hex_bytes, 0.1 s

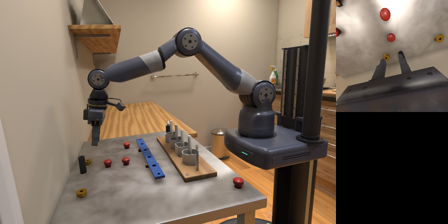R -279 238 718, -17 98 -4, 20 0 -98, 37. Base. Camera 342, -1 20 98, 100 6 0

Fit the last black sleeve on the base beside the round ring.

7548668458017E47C4A9A800800800
